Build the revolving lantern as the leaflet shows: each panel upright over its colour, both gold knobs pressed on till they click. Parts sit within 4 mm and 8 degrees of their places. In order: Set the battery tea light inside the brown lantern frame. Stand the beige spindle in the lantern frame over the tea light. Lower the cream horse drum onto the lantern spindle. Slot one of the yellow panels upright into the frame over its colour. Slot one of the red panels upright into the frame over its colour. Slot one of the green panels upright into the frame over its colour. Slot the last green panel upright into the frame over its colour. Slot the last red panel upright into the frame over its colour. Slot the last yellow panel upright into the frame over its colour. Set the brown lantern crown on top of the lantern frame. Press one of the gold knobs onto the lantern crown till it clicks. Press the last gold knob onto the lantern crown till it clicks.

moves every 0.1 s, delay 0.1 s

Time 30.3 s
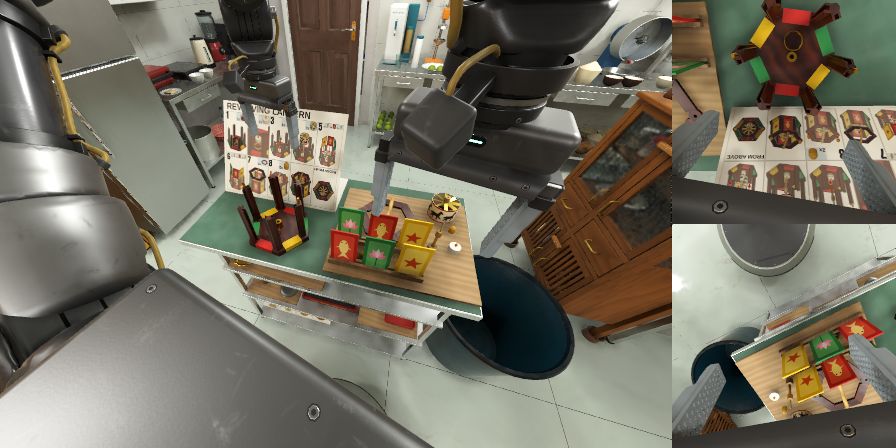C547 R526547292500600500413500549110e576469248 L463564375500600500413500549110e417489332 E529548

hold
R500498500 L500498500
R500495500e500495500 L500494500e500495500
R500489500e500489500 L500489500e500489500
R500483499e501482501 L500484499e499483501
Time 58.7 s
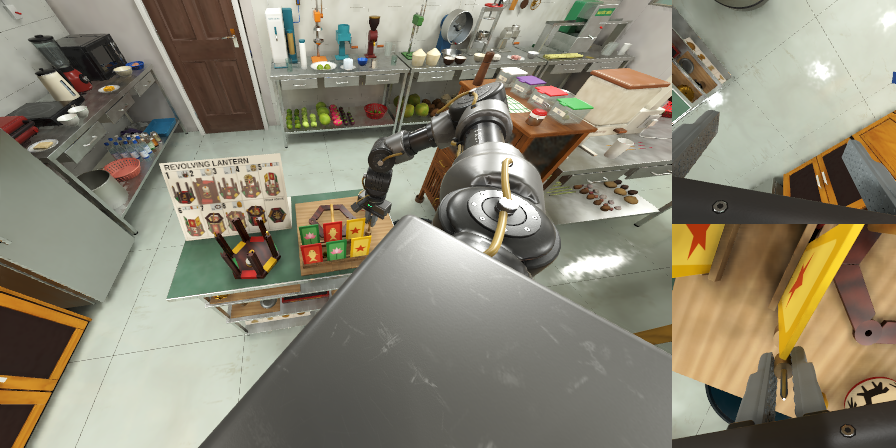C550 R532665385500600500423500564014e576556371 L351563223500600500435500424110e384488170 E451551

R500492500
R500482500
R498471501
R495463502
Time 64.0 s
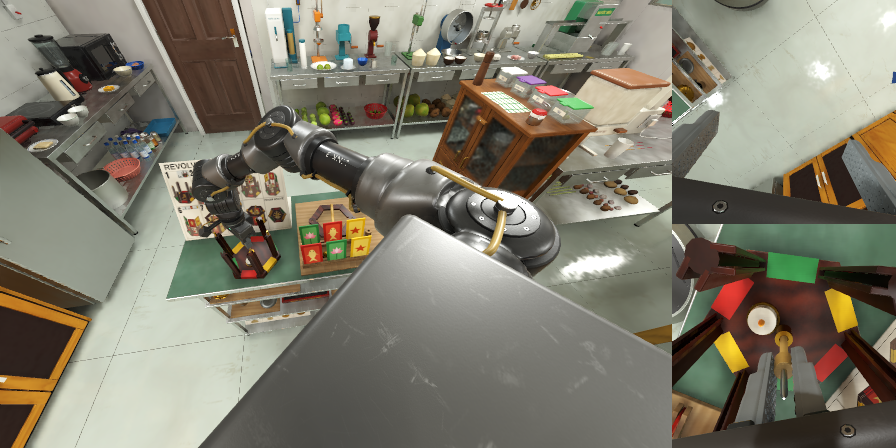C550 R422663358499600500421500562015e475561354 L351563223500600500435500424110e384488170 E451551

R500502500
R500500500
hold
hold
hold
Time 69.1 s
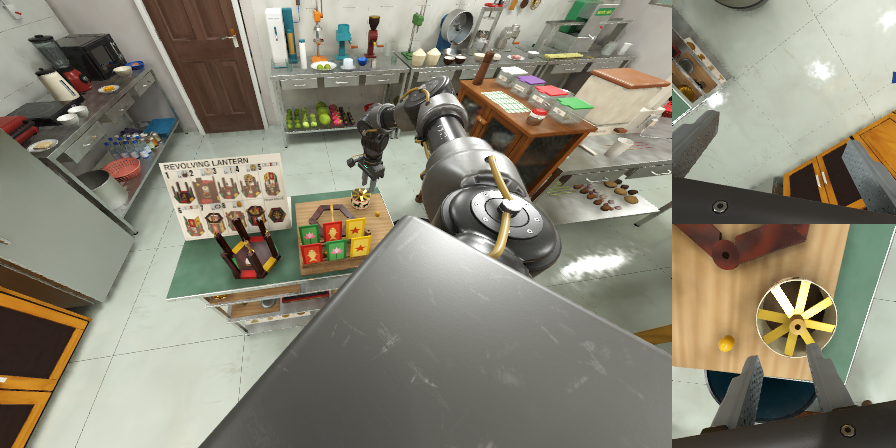C550 R532658427500600500450500586040e553556377 L351563223500600500435500424110e384488170 E451551

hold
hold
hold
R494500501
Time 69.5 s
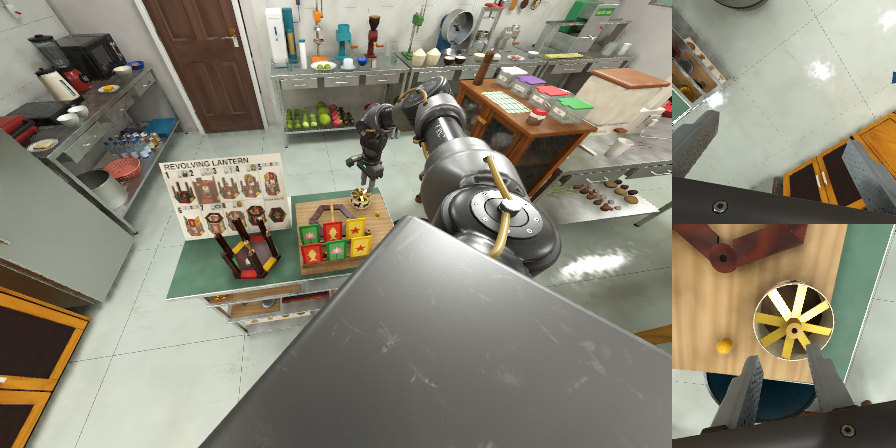C550 R531658428500600500450500586040e552556378 L351563223500600500435500424110e384488170 E451551

R488499502
R486500503
R490500502
R494501501
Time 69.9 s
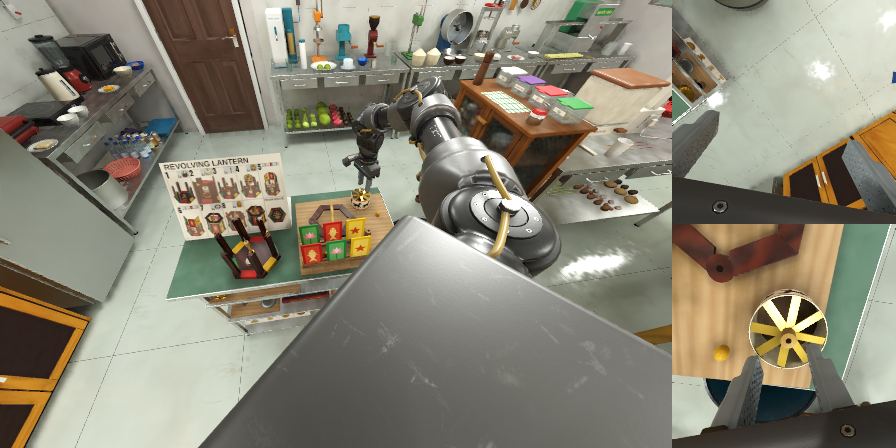C550 R528658428500600500450500587040e549557378 L351563223500600500435500424110e384488170 E451551

hold
hold
hold
R500505500
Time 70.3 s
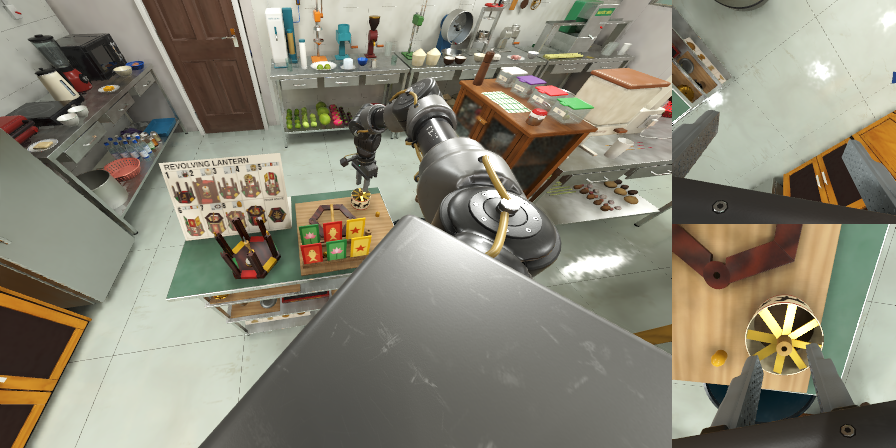C550 R526658429500600500450500586040e547557378 L351563223500600500435500424110e384488170 E451551

R501511501
R501517501500500499500
R500519500
R499516500
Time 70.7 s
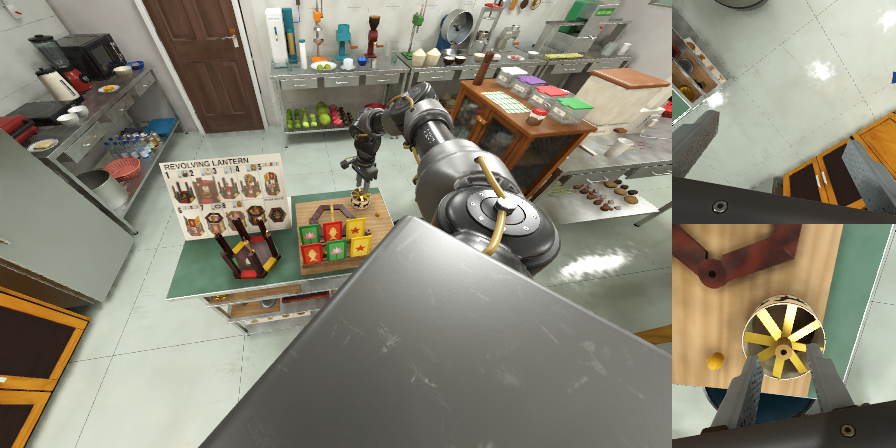C550 R527662429500600500450500587040e545560378 L351563223500600500435500424110e384488170 E451551

R501510500
R500505499
hold
hold
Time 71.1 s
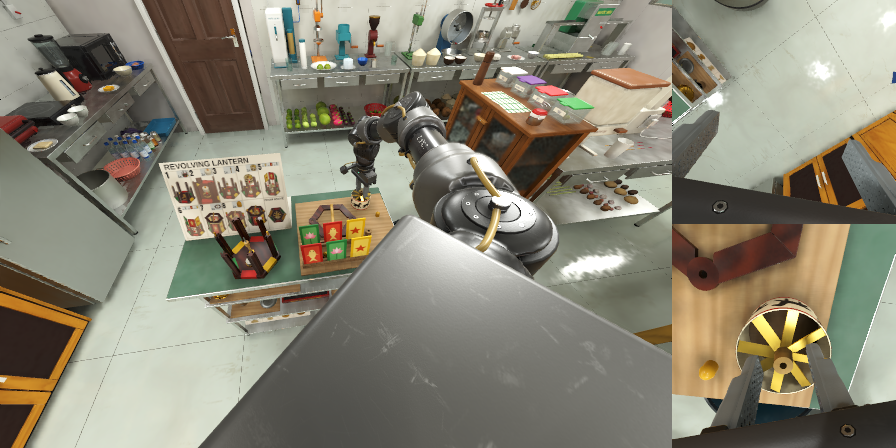C550 R527667429500600500450500586040e543564378 L351563223500600500435500424110e384488170 E451551

R500500500500500500460
hold
hold
hold
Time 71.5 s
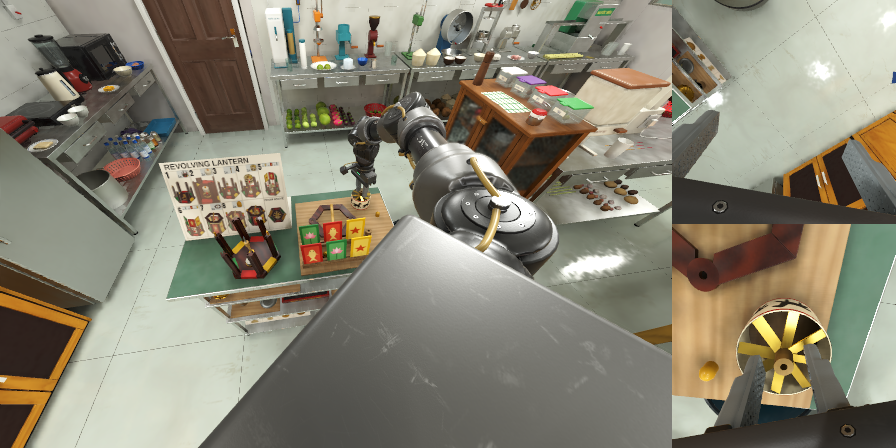C550 R527667429500600500450500586028e543564378 L351563223500600500435500424110e384488170 E451551

hold
hold
hold
hold
R500492500
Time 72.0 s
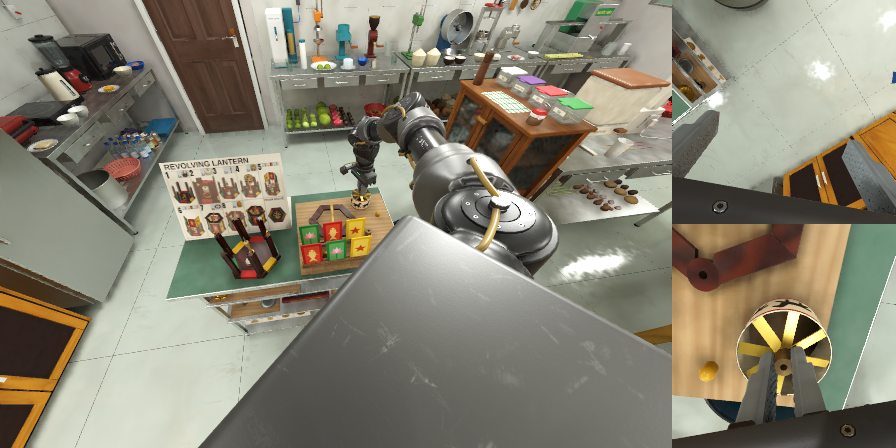C550 R527667429500600500450500586014e543564378 L351563223500600500435500424110e384488170 E451551

R497483498
R487475491
R476471483
R467469477500500500500
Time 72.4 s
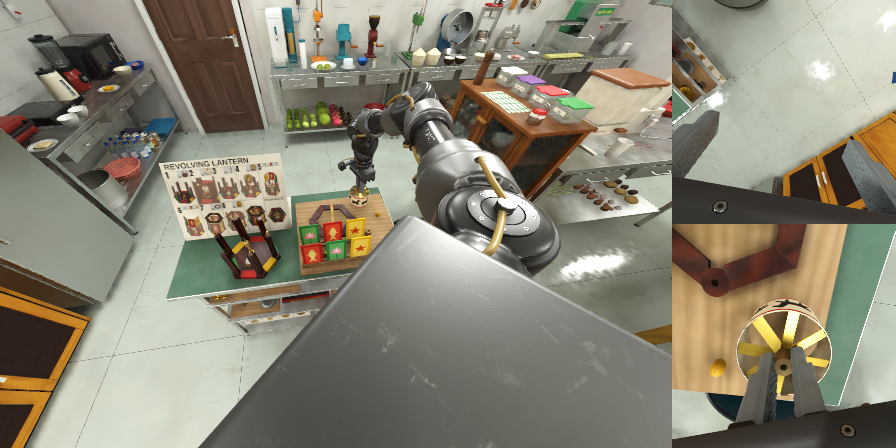C550 R523660426500600500450500587014e546559378 L351563223500600500435500424110e384488170 E451551

R462469475
R459470473
R458472472
R458473472
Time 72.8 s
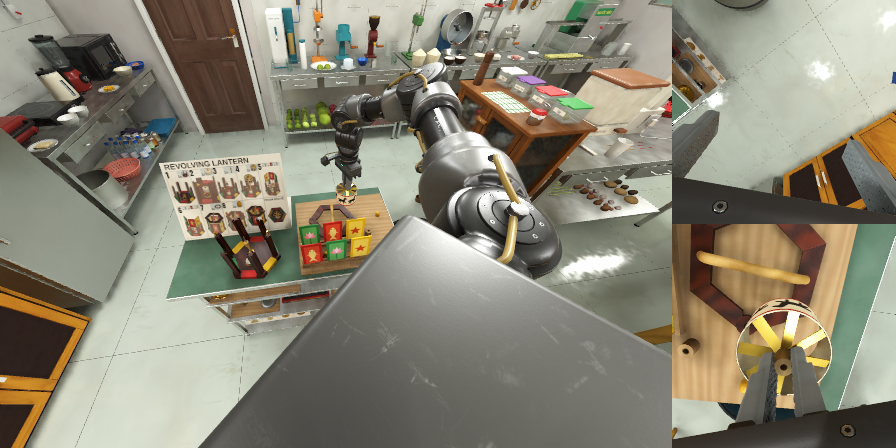C550 R508648416500600501450500587014e547550378 L351563223500600500435500424110e384488170 E451551

R458474472
R458474472500499500500
R458476472
R457477472
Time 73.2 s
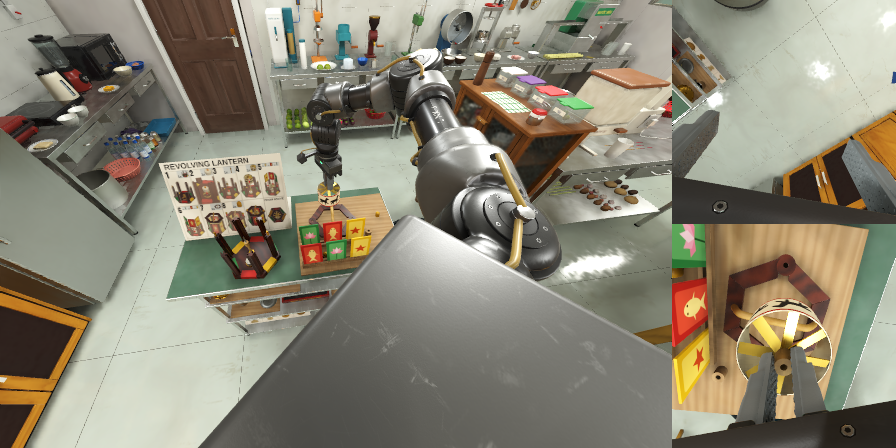C550 R490637405500600501449499586014e541544379 L351563223500600500435500424110e384488170 E451551

R457477472
R457478471e466484496
R457480470e464481494
R455481470e462482492
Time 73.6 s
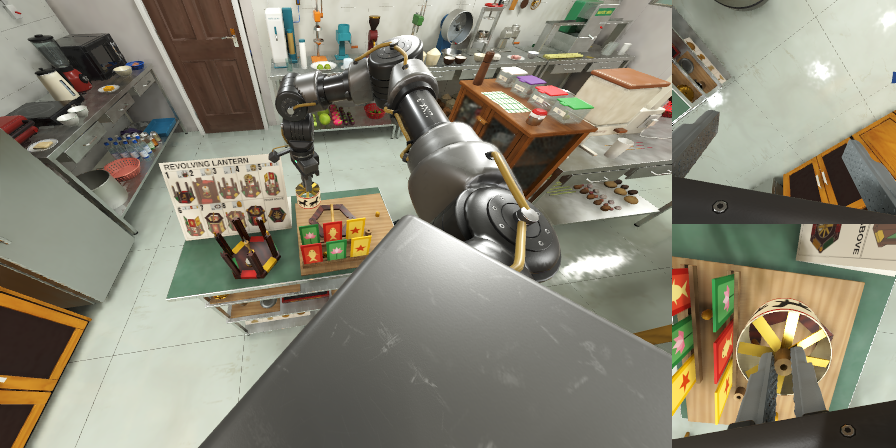C550 R472628392500600501449500586014e529539378 L351563223500600500435500424110e384488170 E451551

R456483470e460486490
R455485470e459488488
R454487470500499500500e458486485
R454491470e456488482
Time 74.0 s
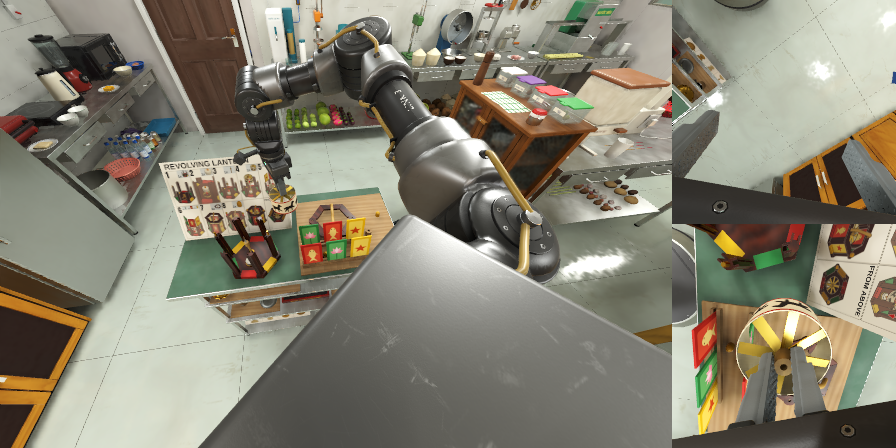C550 R454621380501600501449500586014e513532374 L351563223500600500435500424110e384488170 E451551

R453495469e457494481
R454503469e456504480
R455512470e457510479
R461525474
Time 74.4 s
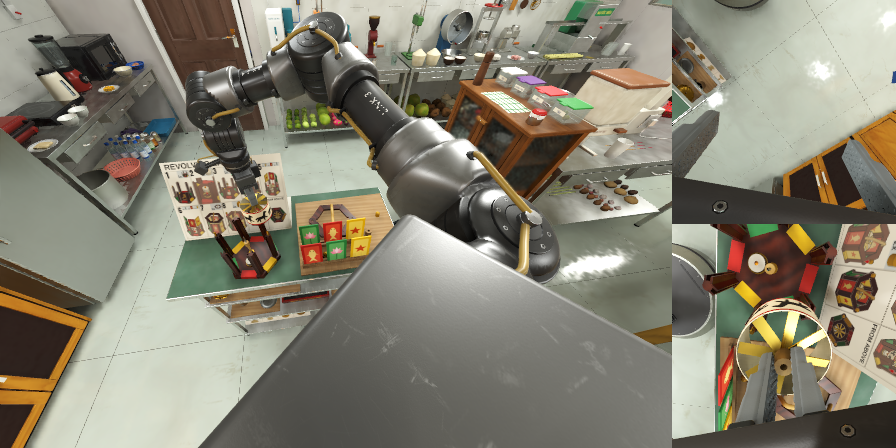C550 R435620367501600500449500586014e494530366 L351563223500600500435500424110e384488170 E451551

R467536479
R478543486500499501500
R488544492
R495539496
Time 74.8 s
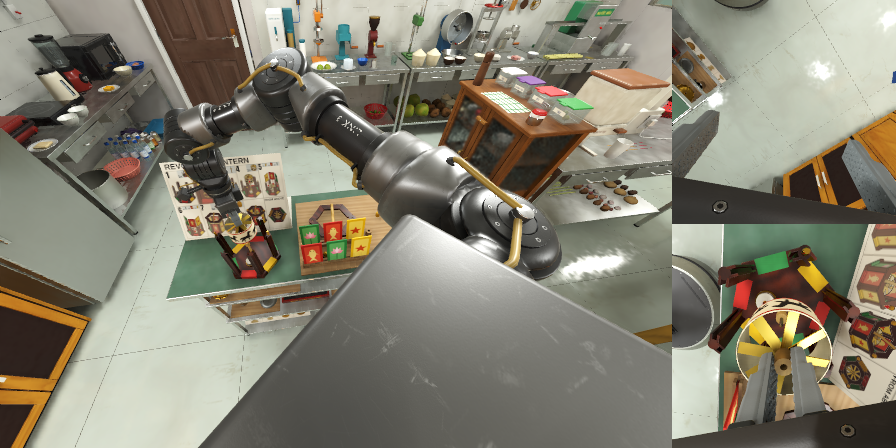C550 R423635359501600500448500585014e480540358 L351563223500600500435500424110e385488170 E451551

R499531499
R501520501
R500512500
R500505500
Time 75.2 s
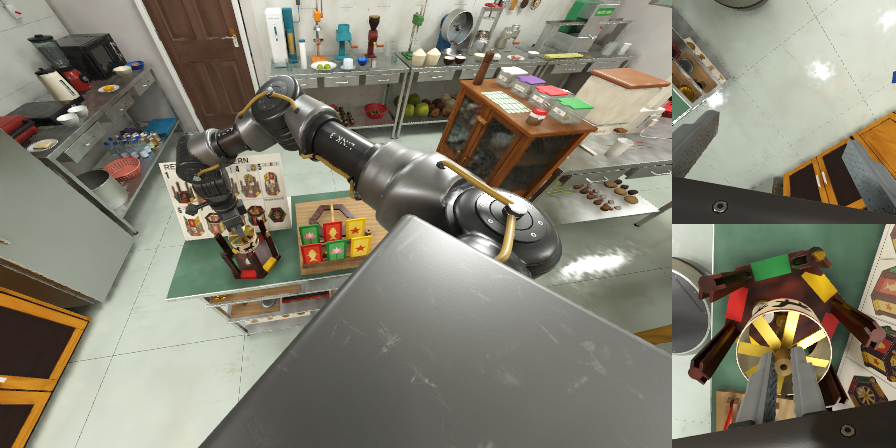C550 R422647359500600500448500585014e477549356 L351563223500600500435500424110e384488170 E451551

hold
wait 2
R501500500
R501502500
R501504500
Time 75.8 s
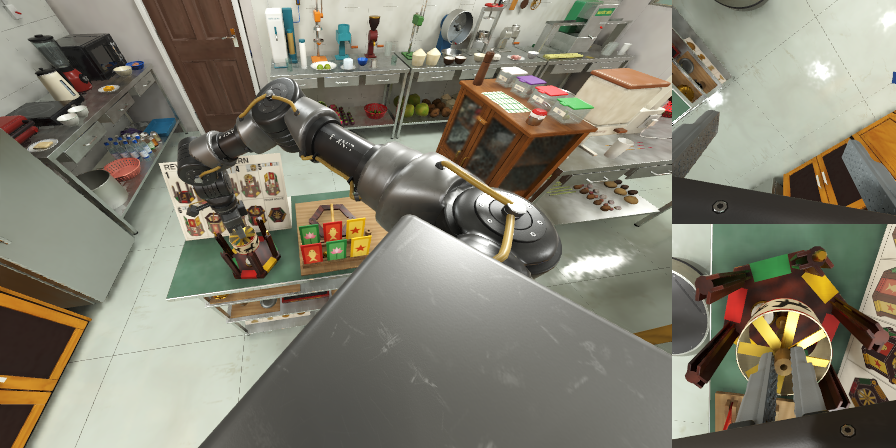C550 R422648359500600500448500585014e477550356 L351563223500600500435500424110e384488170 E451551

R501505500
R501505500
R500506500
R500506500
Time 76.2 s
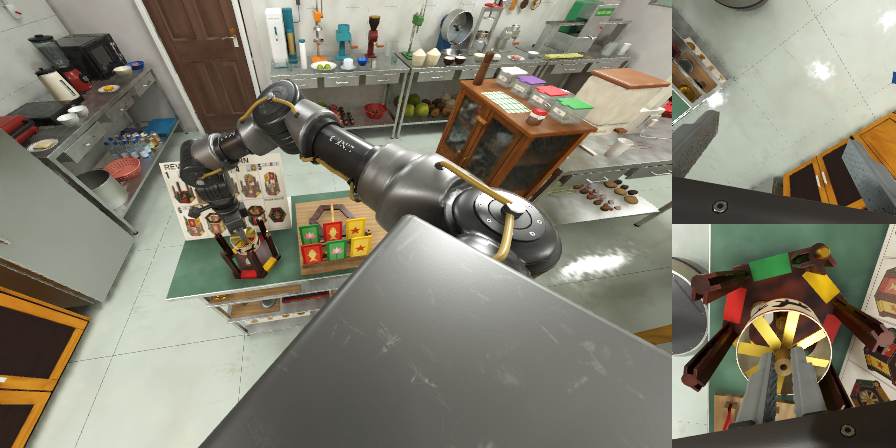C550 R422649359500600500448500585014e477551356 L351563223500600500435500424110e384488170 E451551

R500506499
R500505500
R501505500
R501505500
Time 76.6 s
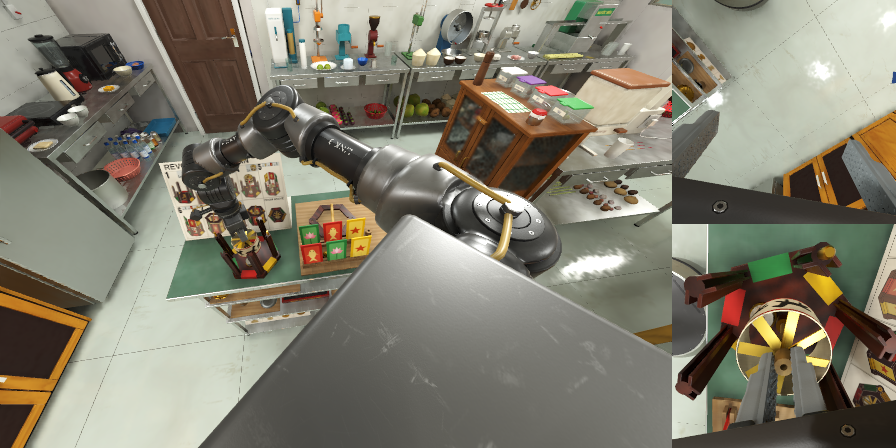C550 R422652359500600500448500585014e476553356 L351563223500600500435500424110e384488170 E451551

R501506500
R500506500
R500505500
R500505500
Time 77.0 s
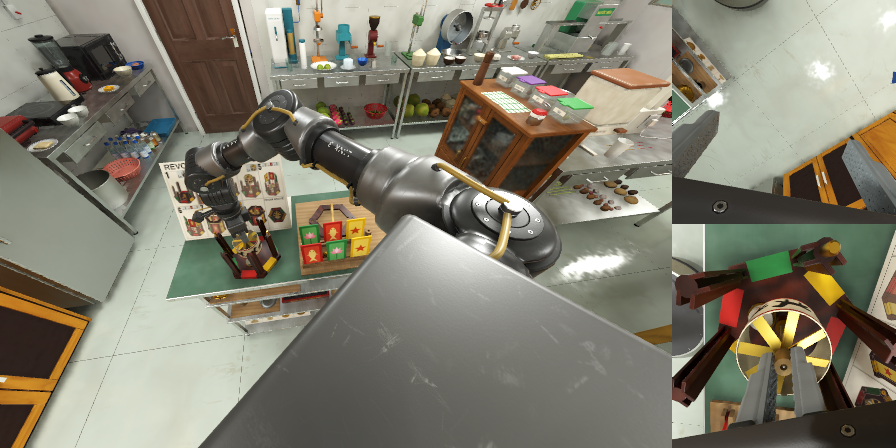C550 R423654359500600500448500585014e476555355 L351563223500600500435500424110e384488170 E451551

R500505500
R500504500
R500502500
hold
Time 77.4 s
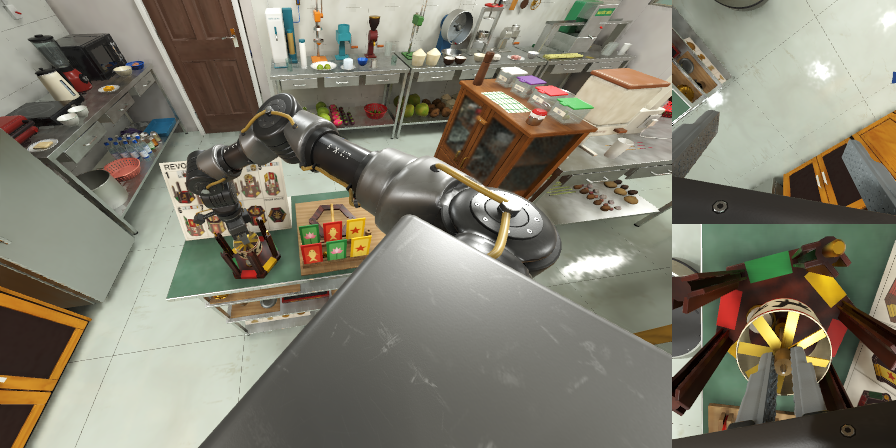C550 R422656359500600500448500585014e476556355 L351563223500600500435500424110e384488170 E451551

hold
hold
R500502500500500499516
hold
hold
